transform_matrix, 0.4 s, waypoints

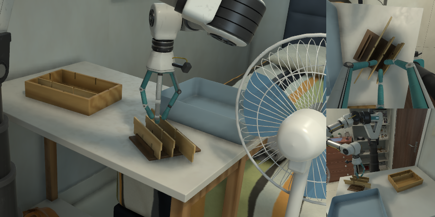R 357 -317 94, 0 0 -100, -78 63 0, 25, tips 0 -19 199, 17 9 200, -16 10 199. Camera -721 -771 606, 86 35 -38, 40 -91 7
matrix: -0.630 -0.777 0.003 0.357 -0.777 0.630 -0.002 -0.317 0.000 -0.004 -1.000 0.094; gripper: 0.025; thumb: 0.000 -0.019 0.199; index: 0.017 0.009 0.200; middle: -0.016 0.010 0.199

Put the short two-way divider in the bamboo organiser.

matrix: -0.633 -0.774 0.003 0.355 -0.774 0.633 -0.003 -0.324 0.000 -0.004 -1.000 0.056; index: 0.016 0.009 0.200; middle: -0.016 0.009 0.200
